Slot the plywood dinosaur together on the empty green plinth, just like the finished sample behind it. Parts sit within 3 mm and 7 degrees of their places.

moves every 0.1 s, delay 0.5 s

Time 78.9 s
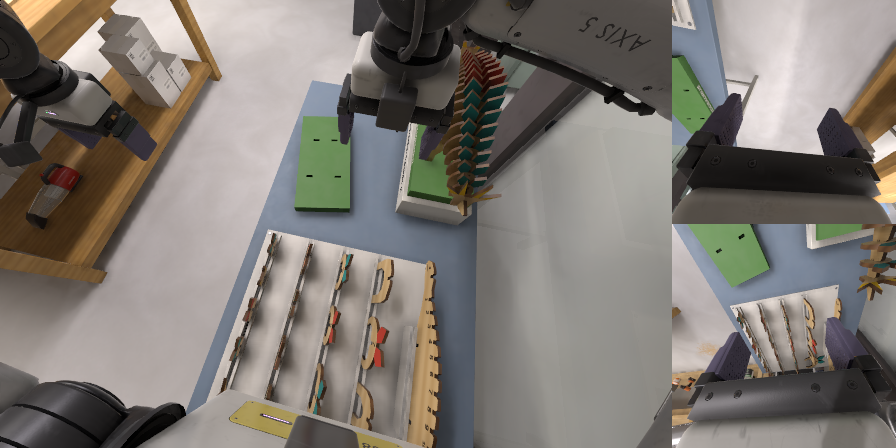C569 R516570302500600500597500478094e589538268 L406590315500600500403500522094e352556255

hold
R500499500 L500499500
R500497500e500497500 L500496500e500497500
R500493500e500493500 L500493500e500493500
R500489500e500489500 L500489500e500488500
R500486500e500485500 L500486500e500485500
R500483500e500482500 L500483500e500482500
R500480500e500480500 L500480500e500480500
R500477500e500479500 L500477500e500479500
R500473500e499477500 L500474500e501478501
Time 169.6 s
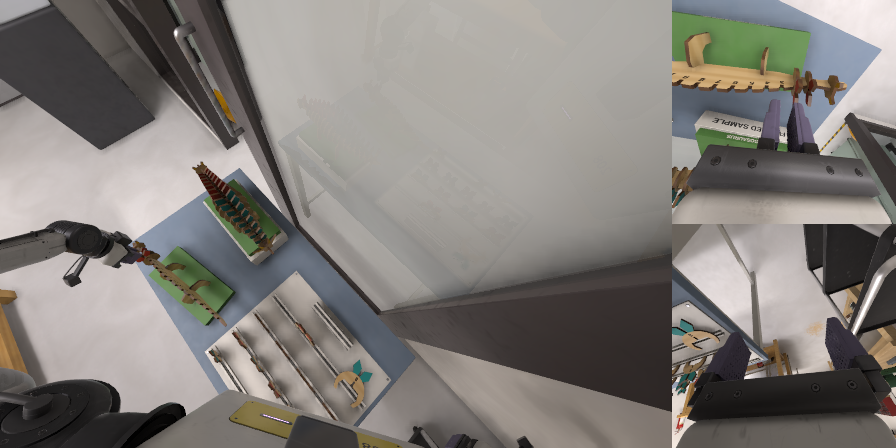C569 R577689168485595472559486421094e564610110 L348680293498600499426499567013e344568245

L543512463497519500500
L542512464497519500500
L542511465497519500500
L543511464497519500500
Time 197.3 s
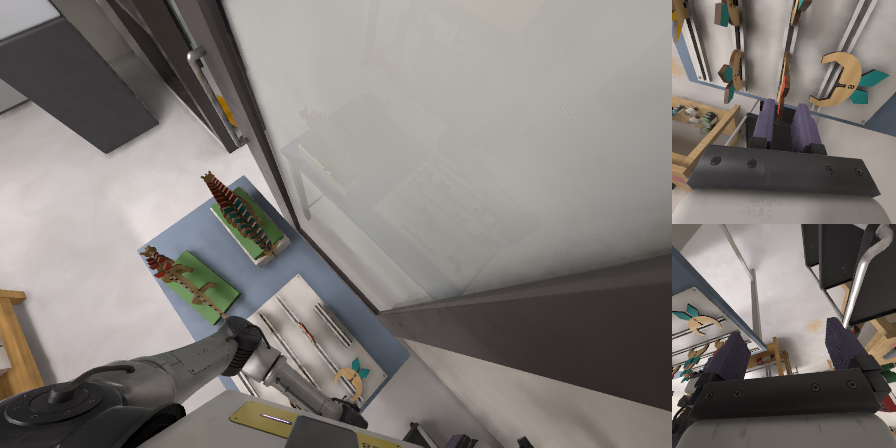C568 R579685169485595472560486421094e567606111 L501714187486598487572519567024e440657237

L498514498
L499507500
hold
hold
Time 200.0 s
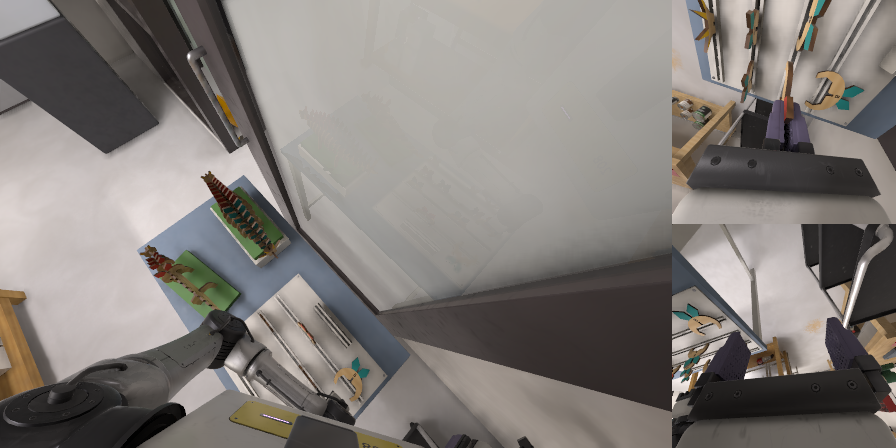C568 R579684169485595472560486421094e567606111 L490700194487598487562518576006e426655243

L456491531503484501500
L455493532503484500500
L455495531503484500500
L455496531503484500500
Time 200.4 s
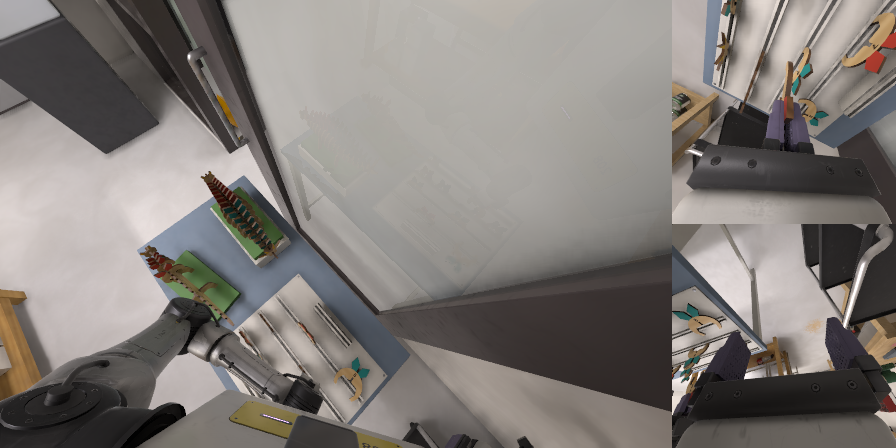C568 R579685169485595472560486421094e567606111 L472692207489599489543515589006e405648249

L455496531503484500500
L455497531502484500500
L455497531502484500500e463449502
L456497532503484500500e467448501
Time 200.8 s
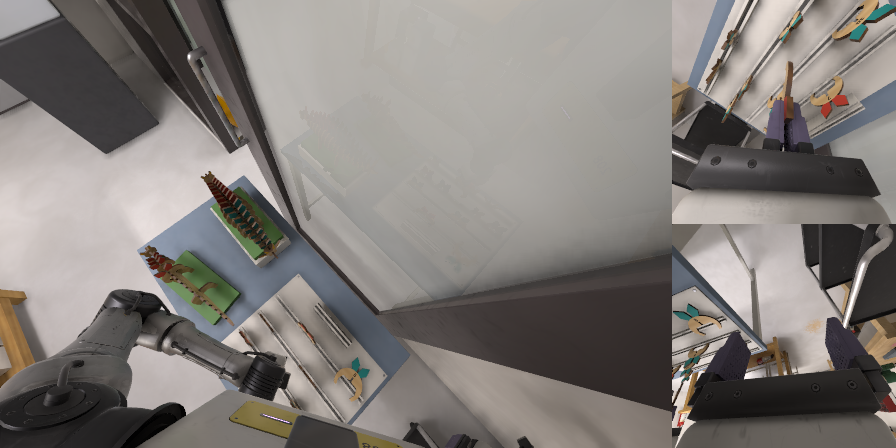C568 R579685169485595472560486421094e567606111 L456689219491599491524511596006e387638252

L455497532503484500500
L455497531502484500500
L455497531502484500500
L455497532503484500500
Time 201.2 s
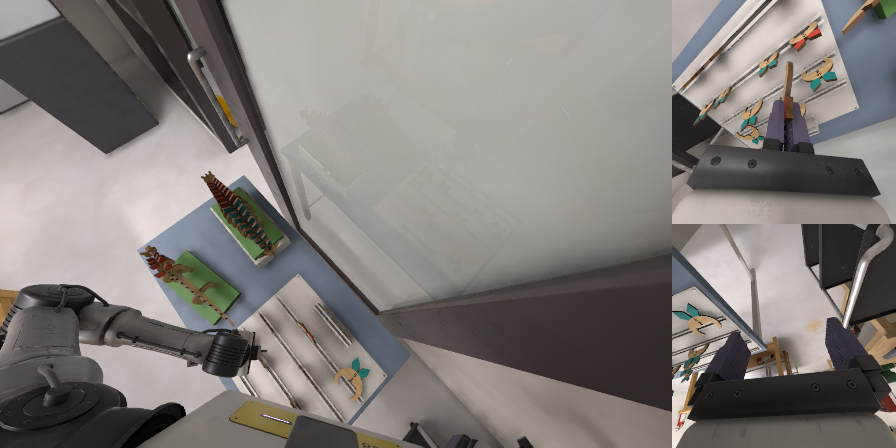C568 R579685169485595472560486421094e567606111 L437687232493599492500508600006e367618253

L455497531503484500500
L455497531502483499500
L455497532502483499500
L455497532502484499500
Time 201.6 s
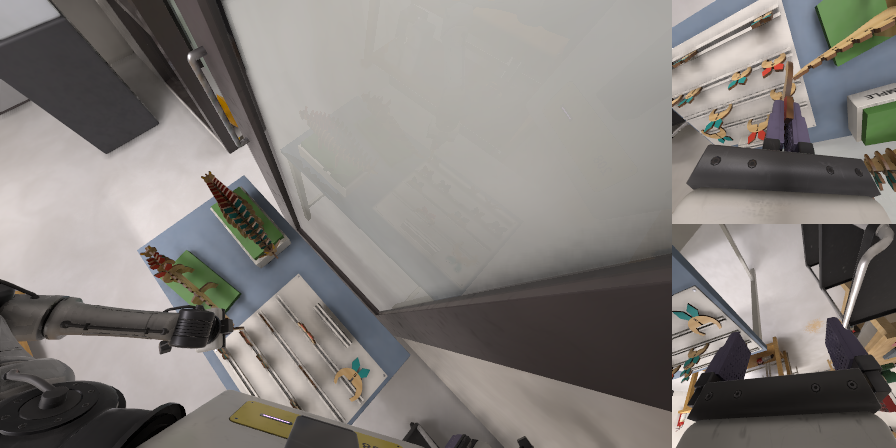C568 R579685169485595472560486421094e567606111 L416686247494600494474504596006e352592251

L456497531502484499500
L455498531501484499500
L455498532501484499500
L455499532502484500500
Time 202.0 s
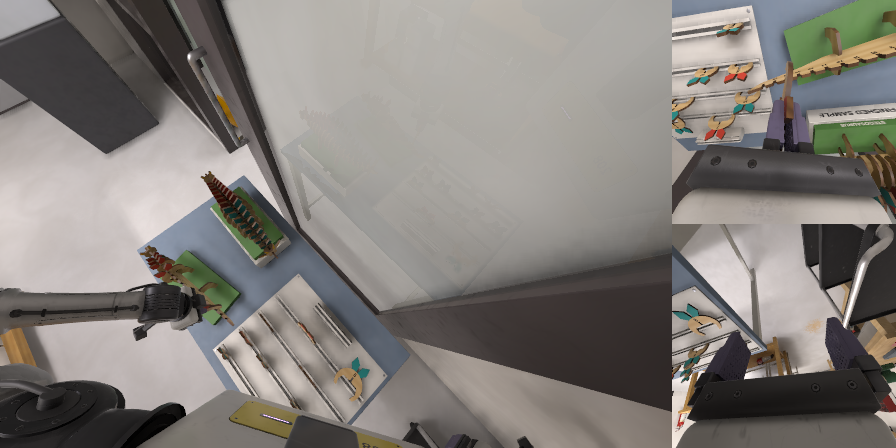C568 R579685169485595472560486421094e567606111 L396684261496600497451501587006e347576248

L457501530502484500500
L465507524501487499500
L475512517501491499500
L488515509501495500500
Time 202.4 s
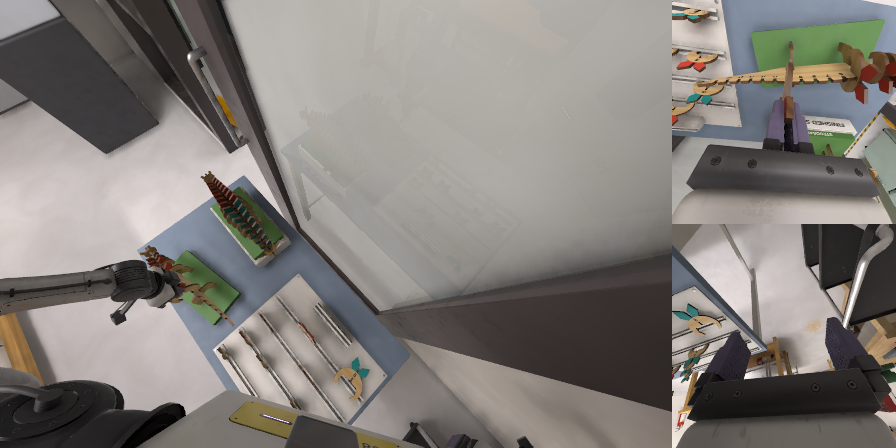C568 R579685169485595472560486421094e567606111 L377684274499600498432501573006e346568246

L496513503
L500508500
hold
hold
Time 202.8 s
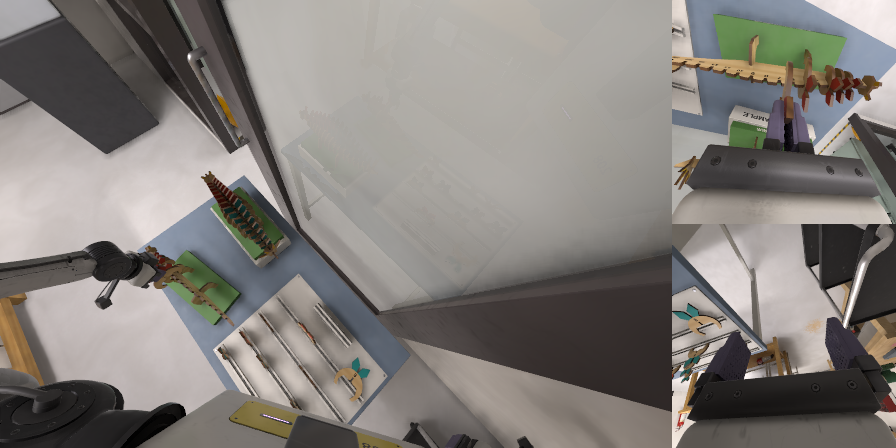C568 R579685169485595472560486421094e567606111 L363685284500600500420500560006e346568246

hold
L500507500499500500508
L500514501
L501516501
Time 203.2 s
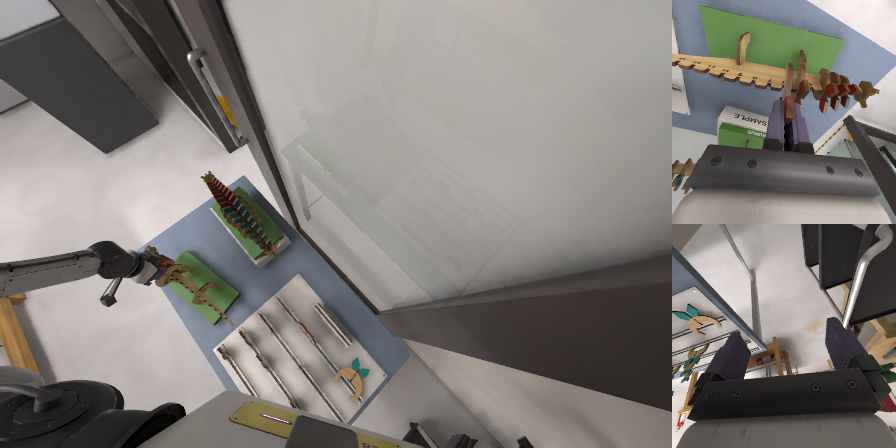C568 R579685169485595472560486421094e567606111 L361690286500600500418500558006e347572248

L501512501
L500510500
L500510499
L500510499
L500509500
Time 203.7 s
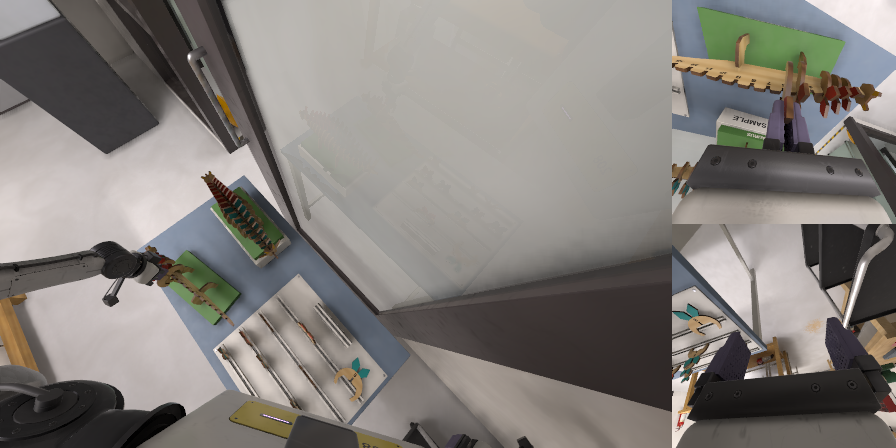C568 R579685169486595472560486421094e567606111 L361694286500600499418500558006e348576249

L500508500
L500507500
L500505500
hold
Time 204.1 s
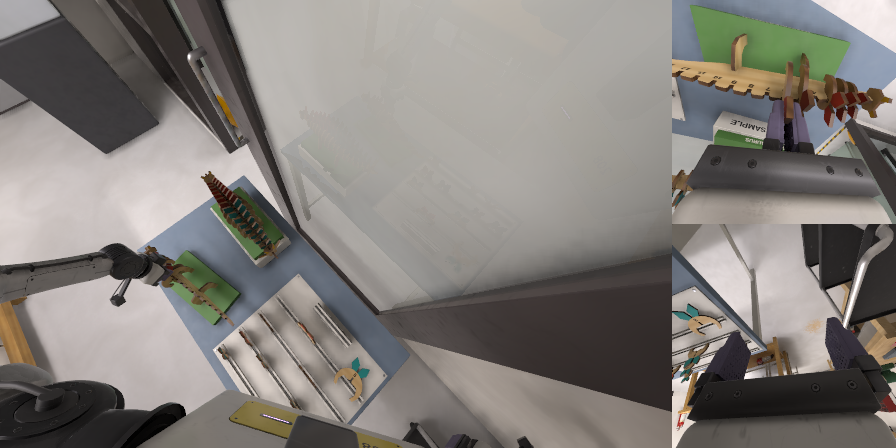C568 R579685169485595472560486421094e567606111 L361698286500600499418500558006e349580250

hold
hold
L500501500500500499510
L500501500500500499507
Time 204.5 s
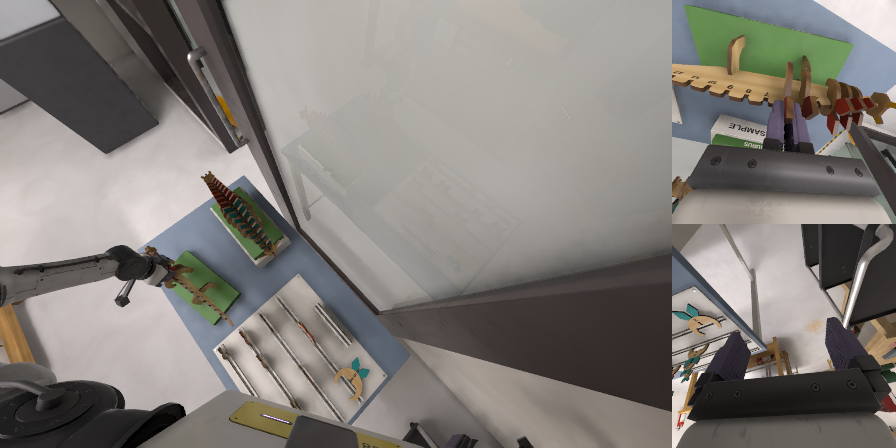C568 R579685169485595472560486421094e567606111 L361701286500600499418500558006e349582251

hold
hold
hold
hold
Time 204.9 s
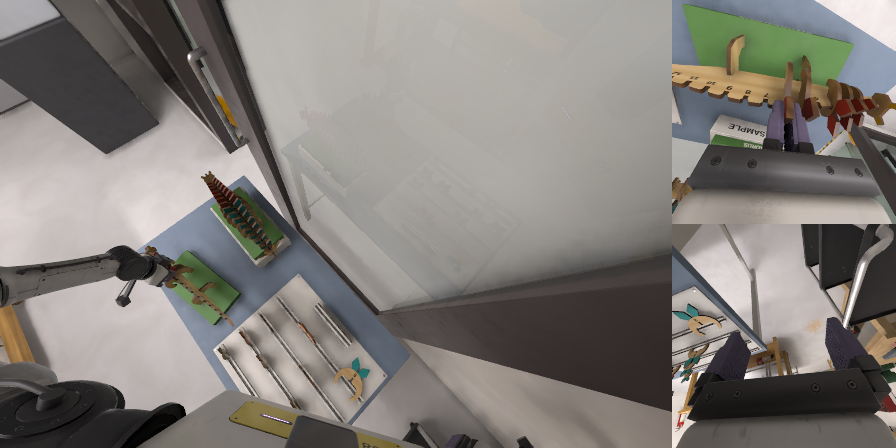C568 R579685169485595472560486421094e567606111 L361701286500600500418500558006e349582251

L500497500
L500492499
L500483499
L500473500
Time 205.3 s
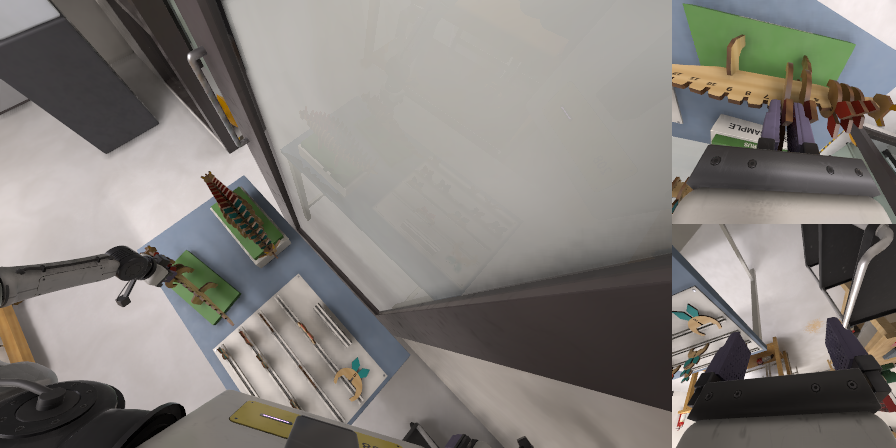C568 R579685169485595472560486421094e567606111 L361702286501600500418501558013e349583251

L507467498500503501500
L520467493499509501500
L533477487498514501500
L540491485498517501500
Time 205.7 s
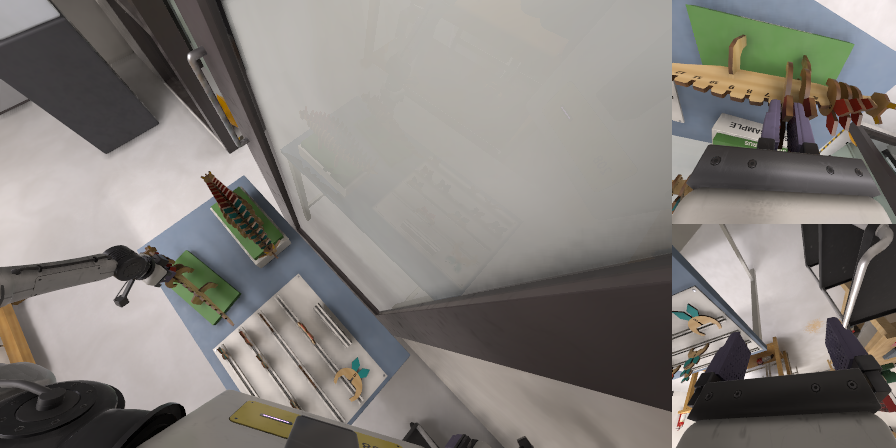C568 R579685169485595472560486421094e567606111 L361699286501600500418501558013e349581250

L544503484498519501511
L545508484498519500500
L544510484498519500500
L543511484498519501500
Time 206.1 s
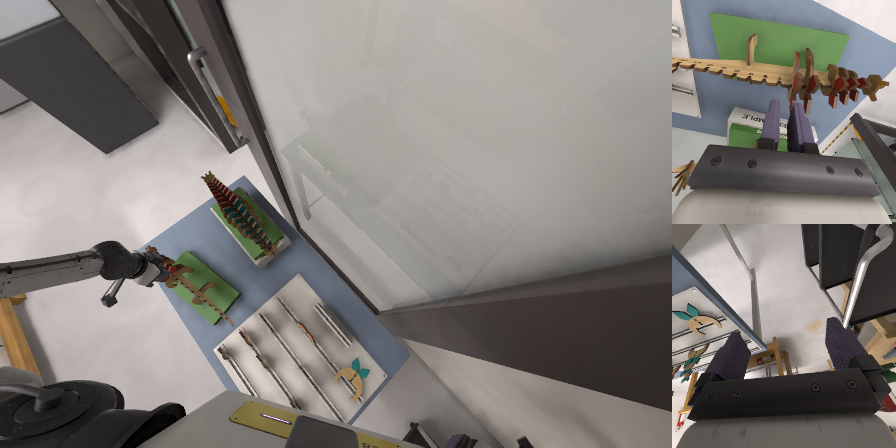C568 R579685169485595472560486421094e567606111 L367686284499600499423500564013e347571248

L544511484498519501500e509528512
L544511484498519500500
L543510485498519500500
L543511484497519501500
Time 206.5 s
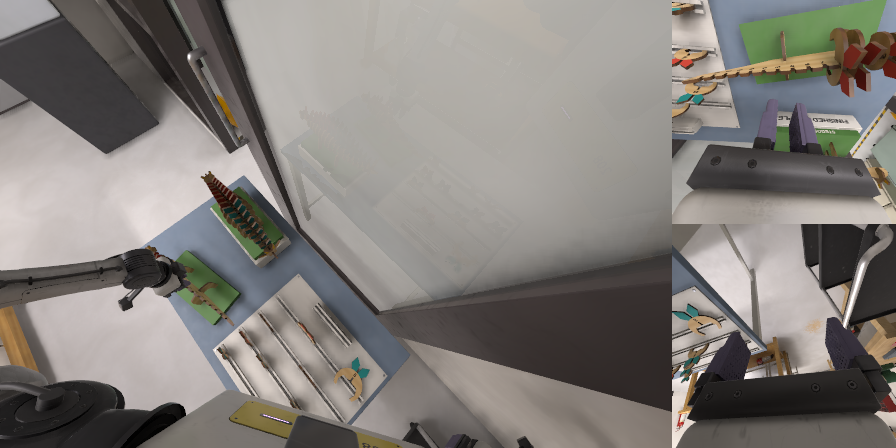C568 R579685169486595472560486421094e567606111 L387688276497600496447502585024e348576249

L544511484497519501500
L544511484497519500500
L543510484497519500500
L544510484497519500500
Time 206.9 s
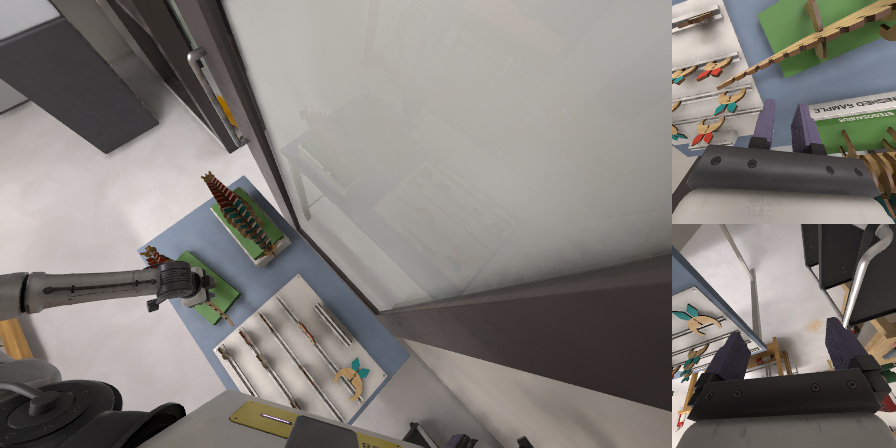C568 R579685169486595472560486421094e567606111 L404692270495600495469503595024e351586253

L544510484497519500500e529535514
L543511484497519500500e532533515
L543511485497519499500
L544511484497519499500
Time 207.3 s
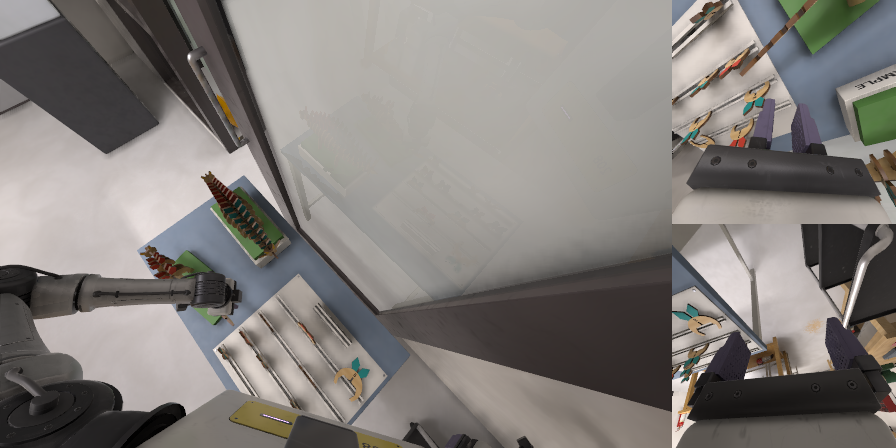C568 R579685169486595472560486421094e567606111 L422696263493599492497507600024e358601258

L544510484497519500500
L544510485496518500500
L543511485496518499500
L543512484496519499500
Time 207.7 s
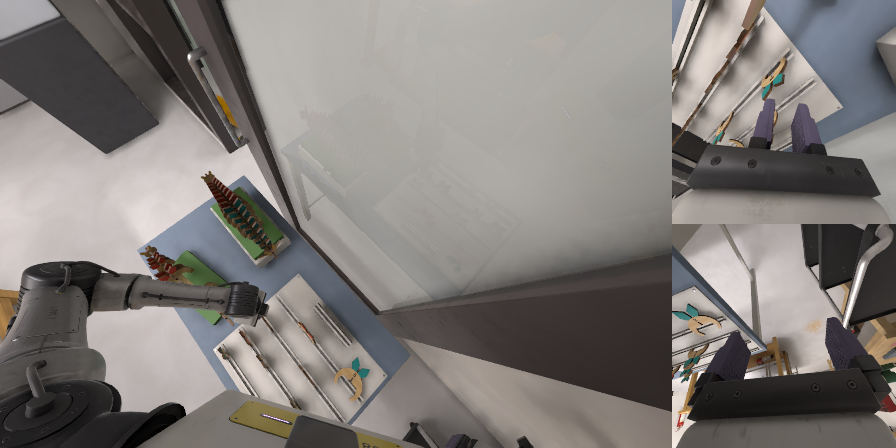C568 R579685169486595472560486421094e567606111 L440701257490599491525512596024e370616263

L541511485496518499500
L537510487497515499500
L526510491498511499500
L514510494499506500500
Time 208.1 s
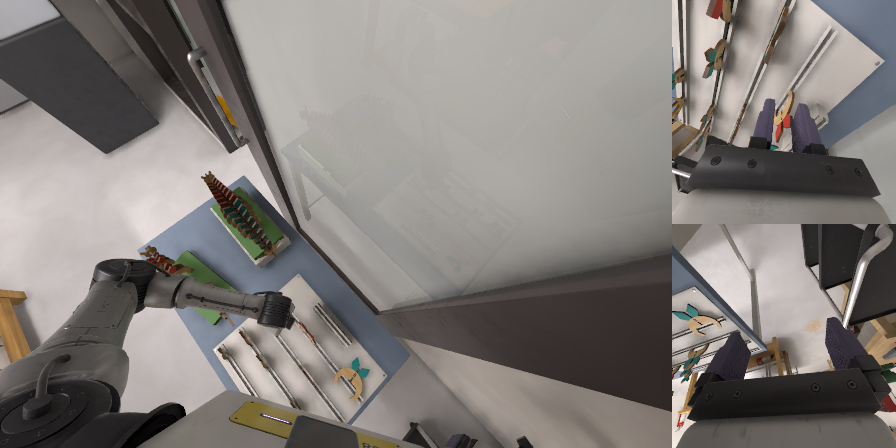C568 R579685169486595472560486421094e567606111 L459705250488599488550516585024e387629268

L505508498499503500500
hold
hold
hold
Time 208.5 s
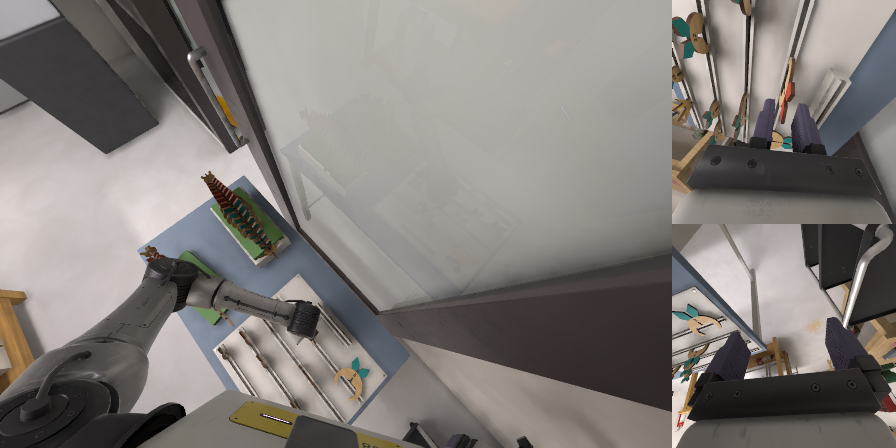C568 R579685169486595472560486421094e567606111 L477711244486598487570519569024e408639270

L499505499
L498512498
L496521497
L495526497
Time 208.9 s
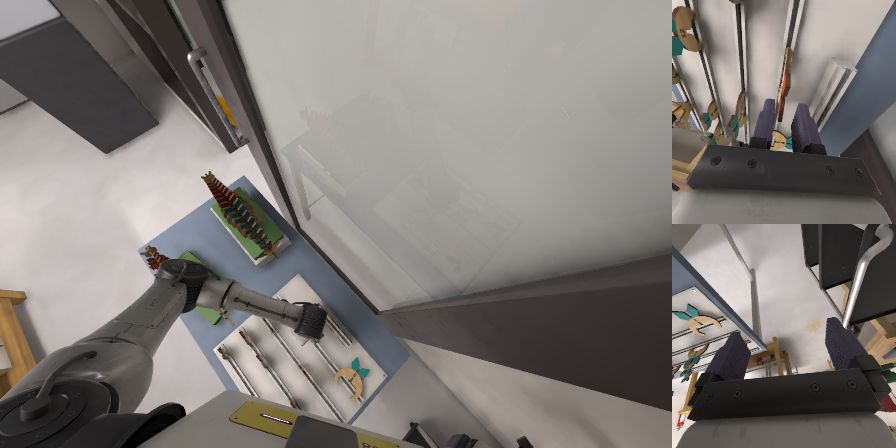C568 R579685169485595472560486421094e567606111 L478713243486598486572520566024e410640270

L496522497
L498515497501500500500
L499507499
hold
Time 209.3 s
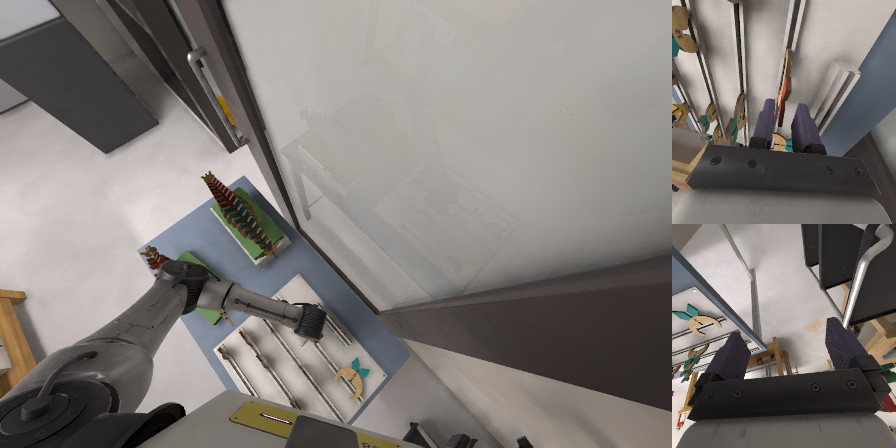C568 R579685169485595472560486421094e567606111 L477718242486598486572520566024e410641268

hold
L500500500500500500476
hold
hold
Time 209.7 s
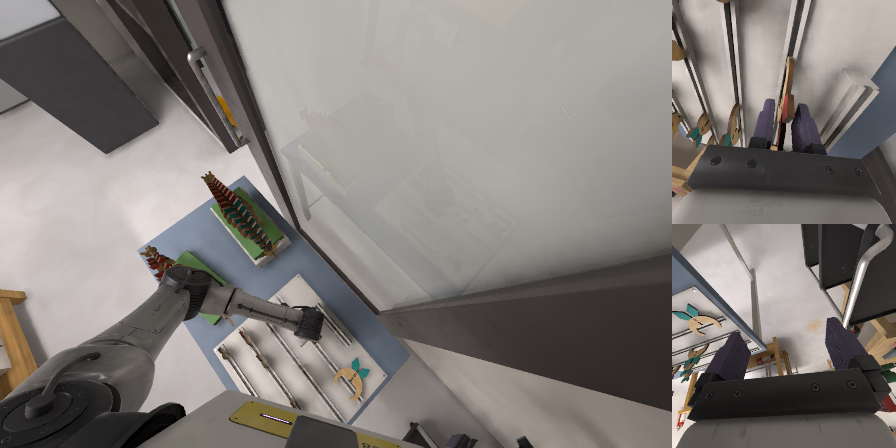C568 R579685169485595472560486421094e567606111 L476724241486598487572520567024e411643266

hold
hold
L500500500
hold
hold
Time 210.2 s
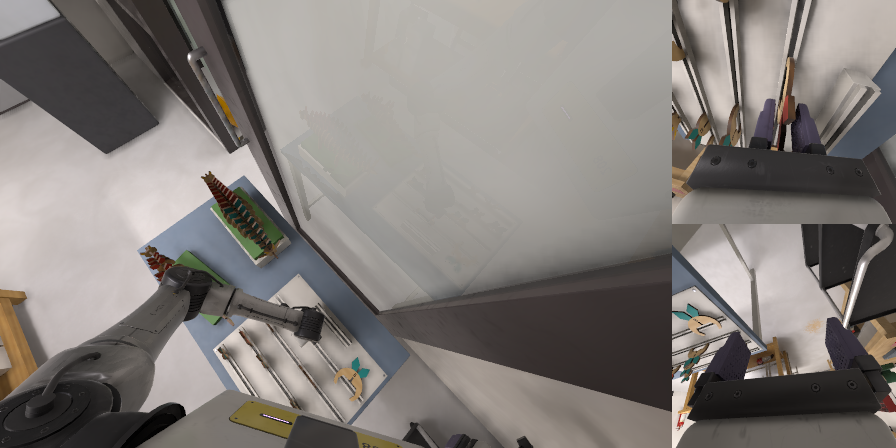C568 R579685169485595472560486421094e567606111 L476725241486598487572519567014e411643266

L501495501e500498505
L501488502e499496507
L500478504500499500500e494493508
L497470505500497500500e488491508
L487463508501493500500e477486508
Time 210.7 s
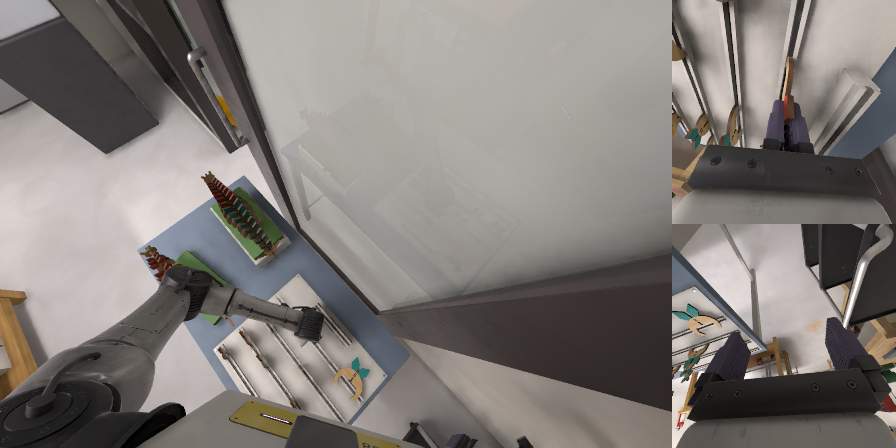C568 R579685169485595472560486421094e567606111 L476725241486598487572519567005e411643266

L476461512503488501500
L466464515503484501500
L462470515503482501500
L460476515504481501500
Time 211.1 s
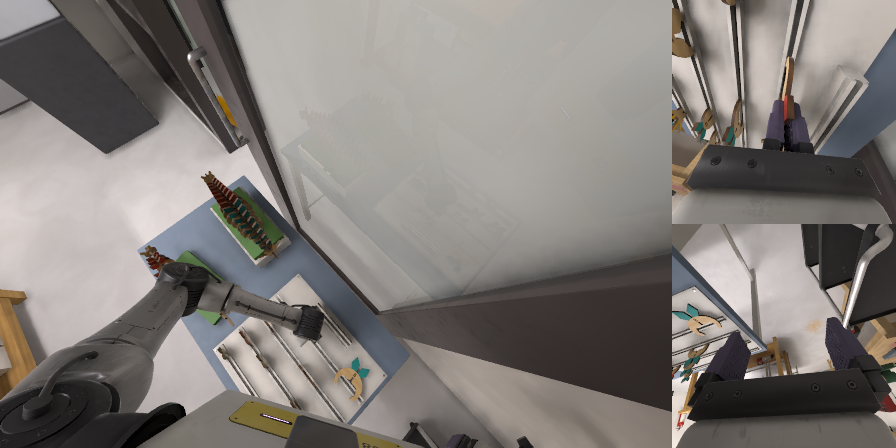C568 R579685169485595472560486421094e567606111 L476718242486598487571519567005e410642268

L460481515504482501500
L459484515503482501500
L459485515503481500500
L459487514503481500500
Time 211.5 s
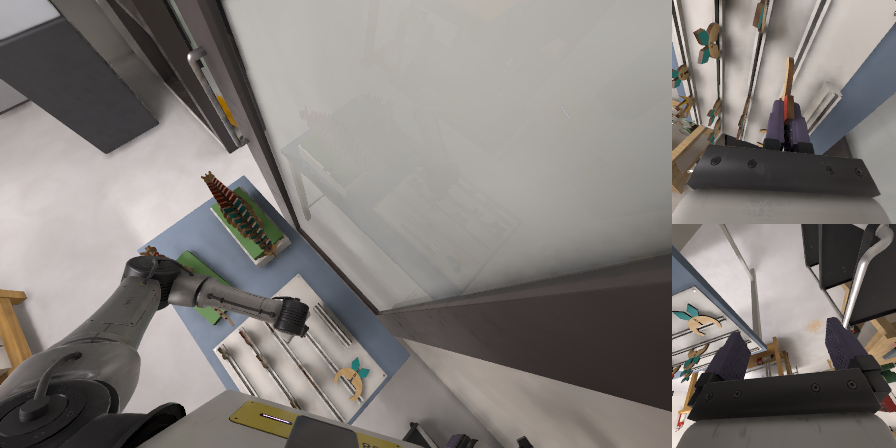C568 R579685169485595472560486421094e567606111 L465702248488598488558517580005e397634270

L460488514503482500500
L460489514503482500500
L460489514503482500500
L459490514503482501500
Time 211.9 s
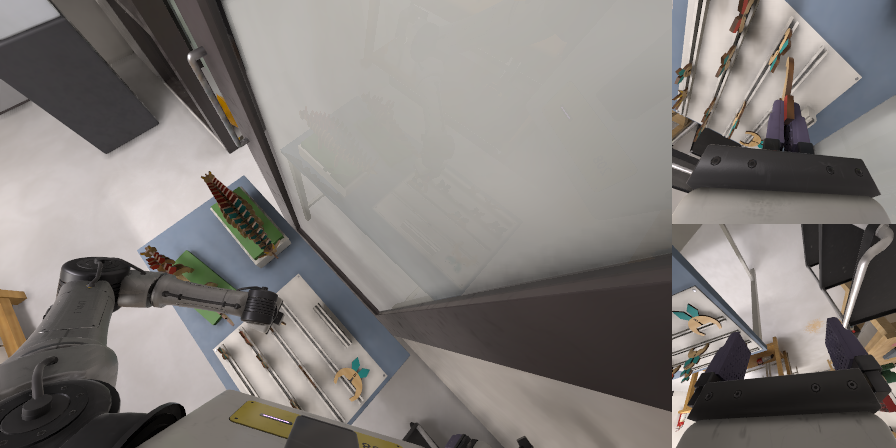C568 R579685169485595472560486421094e567606111 L446693255490599490530512595005e375619266

L459490514503482500500
L459490514503482500500
L459490514503481500500
L460490514502481500500
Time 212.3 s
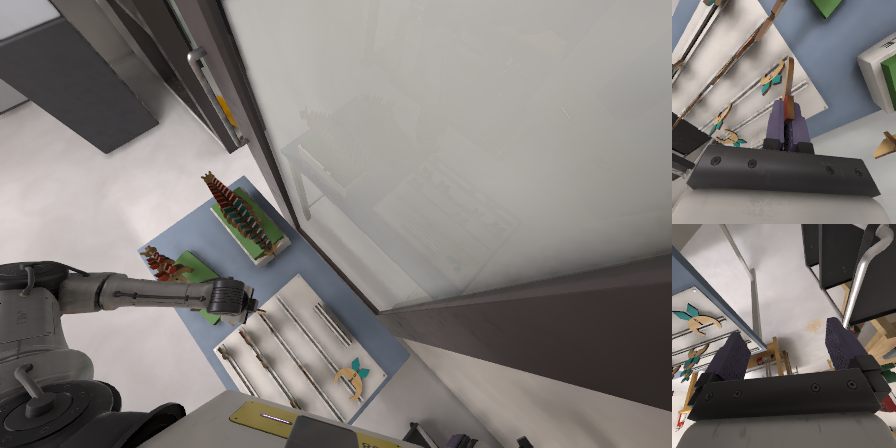C568 R579685169485595472560486421094e567606111 L429689261493599492504508600005e361604260

L460490514502482499500
L459491514502482499500
L459492514502482499500
L460492515502482499500
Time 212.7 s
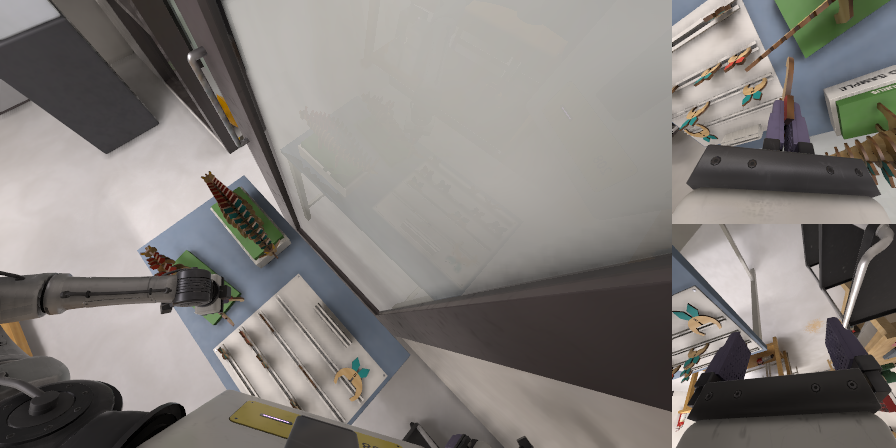C568 R579685169485595472560486421094e567606111 L412684267494600495477504597005e352588254

L460492514502482499500
L459493514502481500500
L459496514502481500500
L460500514502482499500
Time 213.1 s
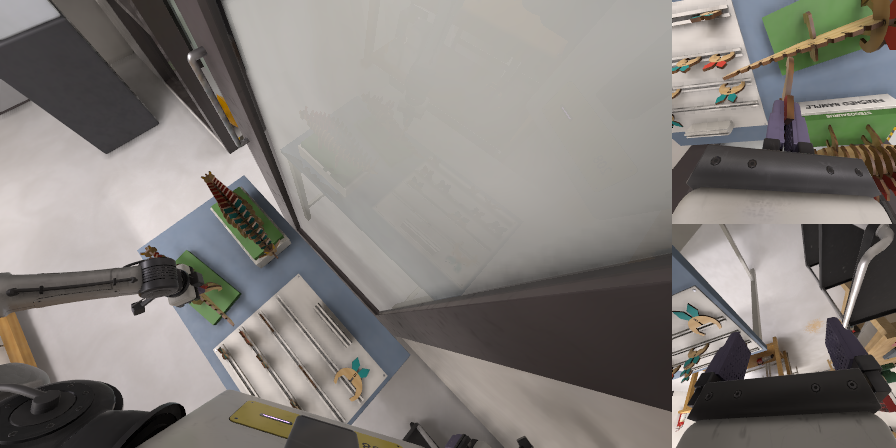C568 R579685169485595472560486421094e567606111 L397681272496600496454502589005e348577250

L463506513502483499500
L475519508501489499500
L489530503500495500500
L499528500500499500500
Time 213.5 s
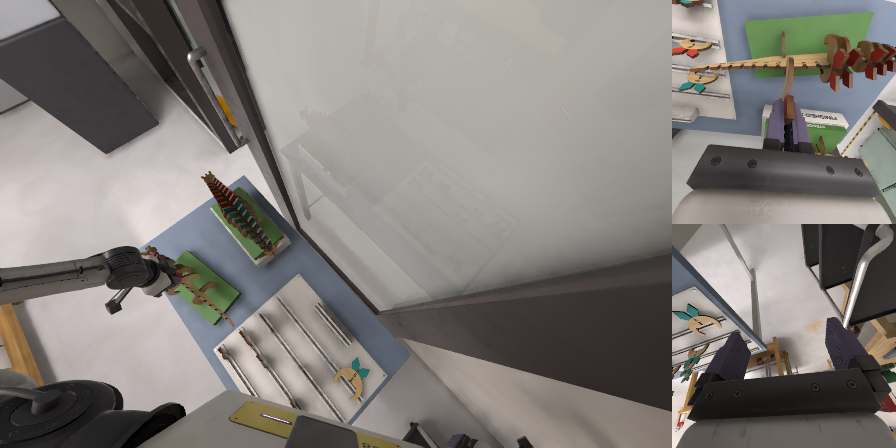C568 R579685169485595472560486421094e567606111 L377678279498600498429500571005e346564245

L500517500
L499507500
hold
L501501500
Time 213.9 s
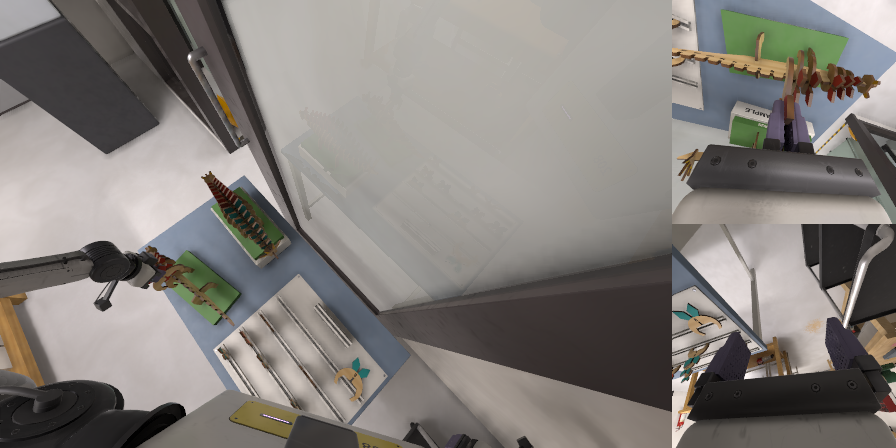C568 R579685169485595472560486421094e567606111 L366685282500600500418500558005e346568246

hold
L500501500500500500508
L500507500
L501514500
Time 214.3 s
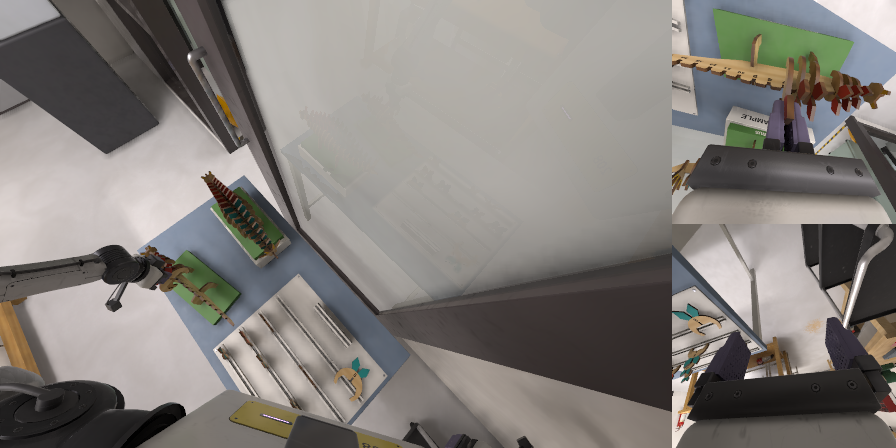C568 R579685169485595472560486421094e567606111 L366689283500600500418500558005e347572248

L501515500
L500512500
L499510500
L501509500
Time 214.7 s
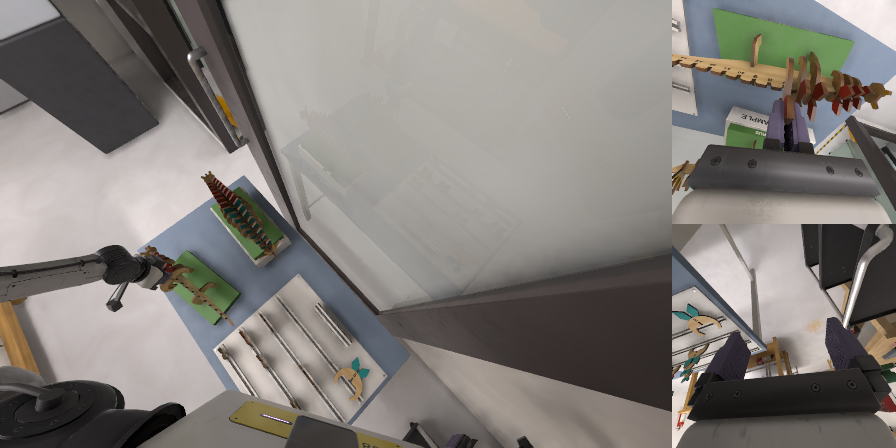C568 R579685169485595472560486421094e567606111 L366691283500600500418500558005e347573248

L500509500
L500509500
L500509500
L500508500
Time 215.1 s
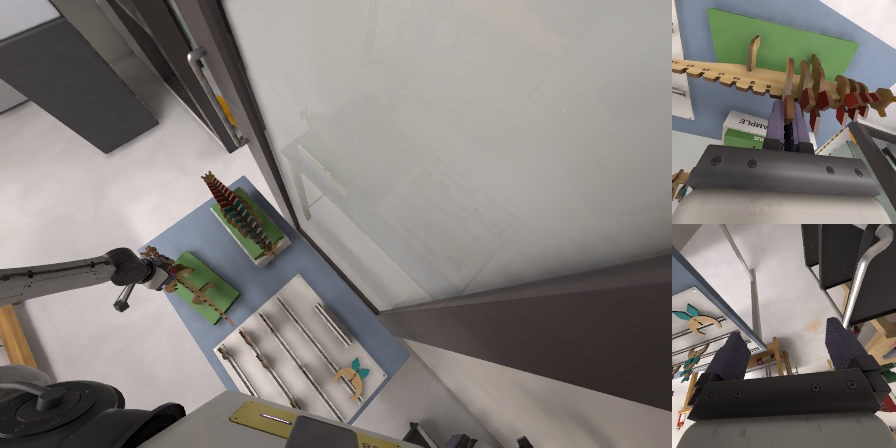C568 R579685169485595472560486421094e567606111 L366696282500600500418500558006e348578249

hold
hold
hold
L500501500500500500510
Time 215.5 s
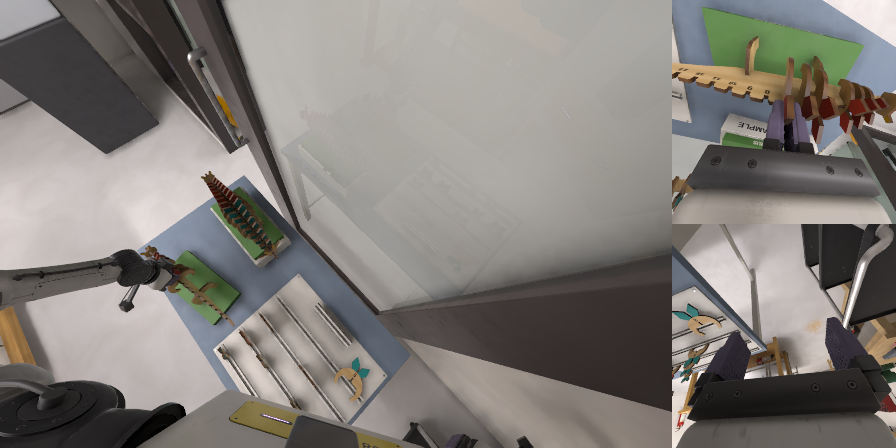C568 R579685169485595472560486421094e567606111 L367700283500600500418500558006e349581250

L500501500500500500507
hold
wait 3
L500497500
L500493499
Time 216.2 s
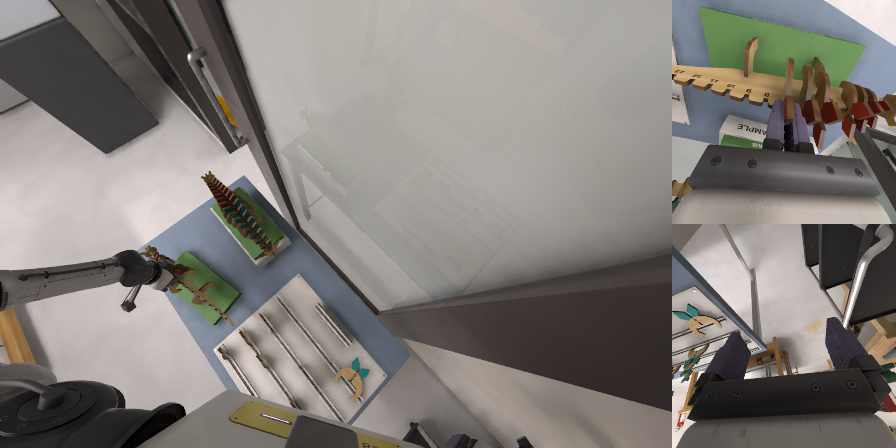C568 R579685169485595472560486421094e567606111 L366701283500600500418500558006e349582250

L500484499
L500474500
L504470497500503501500
L510473491500509502500
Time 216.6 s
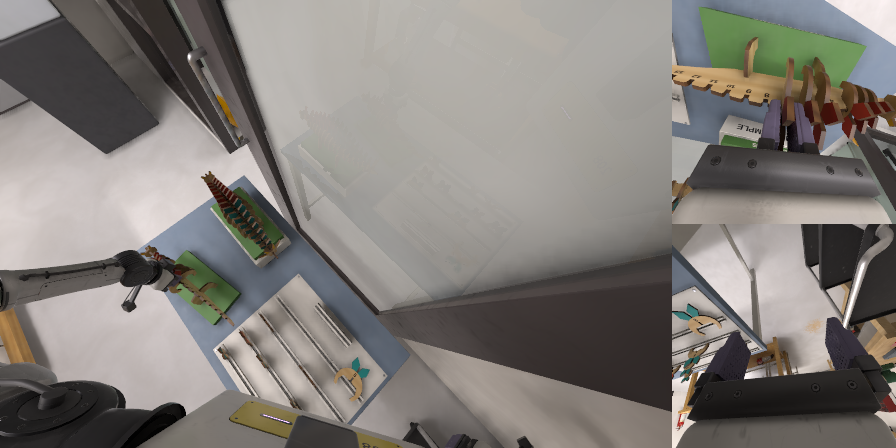C568 R579685169485595472560486421094e567606111 L366701283500600500418500558013e349582250

L517483486500514503500
L520495484500517503500
L522504483500518503511
L522507483500518504500
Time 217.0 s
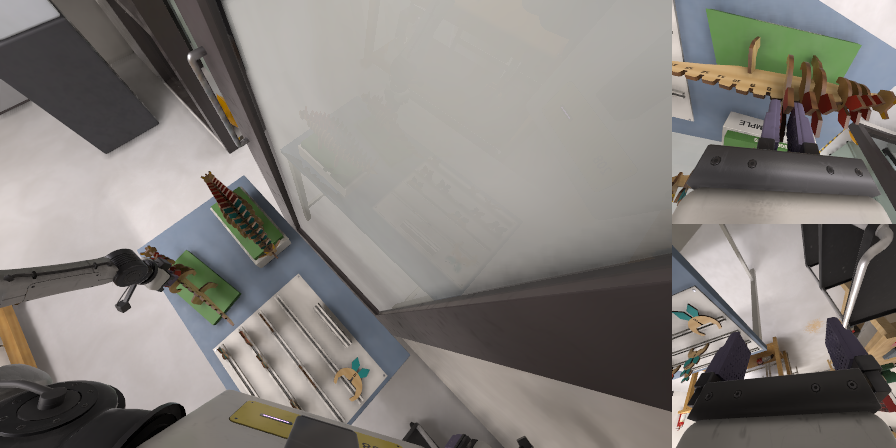C568 R579685169485595472560486421094e567606111 L367695282500600500418500558013e348576249

L521508483500519504500
L521509484500519504500
L521509483500518504500
L522509483499518504500
